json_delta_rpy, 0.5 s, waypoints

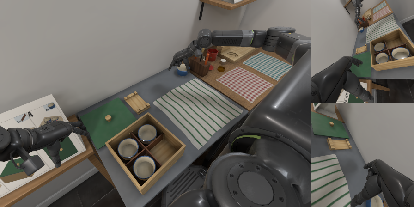R 526 -250 153, -1 0 -100, 83 55 -1, 72, tips 15 -12 123, 15 106 124, 6 43 74, -10 40 66, -21 39 60. L 398 397 243, 0 -1 -100, -42 91 -1, 96, tips 15 12 123, 24 -105 125, 6 -107 125, -10 -40 66, -22 -39 60. Base. Camera 60 329 692, 50 -42 -75, -66 -75 -2

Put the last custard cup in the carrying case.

{"right": {"position": {"x": 62.4, "y": -137.4, "z": -17.3}, "rotation": {"roll": 0.1, "pitch": 0.0, "yaw": -34.4}, "thumb": {"thumb_x": 0.3, "thumb_y": -0.9, "thumb_z": 0.0}, "index": {"index_x": 0.0, "index_y": 0.1, "index_z": 0.0}, "middle": {"middle_x": 0.0, "middle_y": 0.6, "middle_z": 0.2}, "ring": {"ring_x": 0.0, "ring_y": 0.0, "ring_z": 0.2}, "little": {"little_x": -0.6, "little_y": 0.1, "little_z": -0.5}}, "left": {"position": {"x": 0.0, "y": -0.3, "z": 0.0}, "thumb": {"thumb_x": 0.1, "thumb_y": 0.1, "thumb_z": 0.3}, "index": {"index_x": 0.2, "index_y": -1.3, "index_z": -0.2}, "middle": {"middle_x": 0.3, "middle_y": 0.7, "middle_z": 0.4}, "ring": {"ring_x": 0.0, "ring_y": -0.2, "ring_z": 0.5}, "little": {"little_x": 0.5, "little_y": 0.4, "little_z": 0.5}}, "base": {"forward": -0.1, "left": 0.1, "turn_left": 0.0}}
